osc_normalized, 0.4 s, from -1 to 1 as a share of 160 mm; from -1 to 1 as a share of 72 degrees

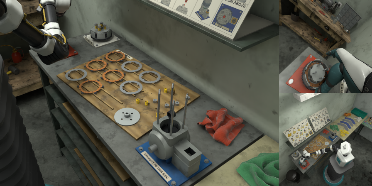R 552 -331 118, 2 5 -100, 91 40 4, 96, tips 13 -20 118, 21 112 122, 4 116 120, -13 116 116, -28 110 98. Base. Camera -849 -360 759, 76 -23 -61, -29 -96 0

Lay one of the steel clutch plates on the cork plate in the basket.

[0.000, 0.004, 0.002, 0.000, 0.000, 0.000, -1.00, 0.000, 0.000, 0.000, -0.001, 0.000, -0.006, 0.000, 0.000, 0.000, 0.000, 0.000, 0.000, 0.000, 0.000, 0.000, 0.011, -0.012, -0.027]
